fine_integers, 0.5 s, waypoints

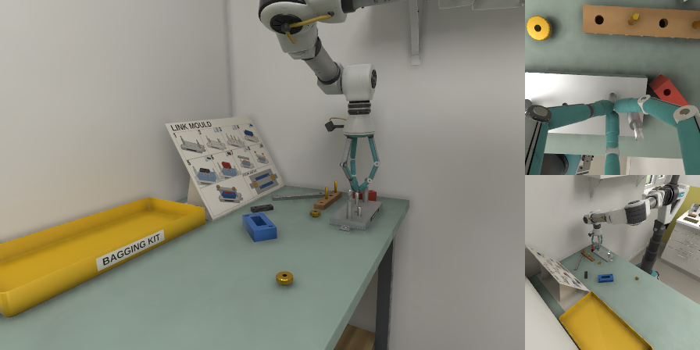R -141 -619 70, 0 0 -100, -98 20 0, 2, tips 0 -6 200, 7 5 199, -7 4 200. Base. Camera 626 -147 309, -64 -73 -22, -75 66 -4
-14073,-61917,6982,-19872,24299,-2,185,0,-556,19995,734,465,19923,-674,378,19972,0,0,0

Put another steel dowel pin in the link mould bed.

-14129,-61932,6124,-19869,24300,-5,0,0,176,19860,79,-6,19754,147,-71,19784,6,3,1
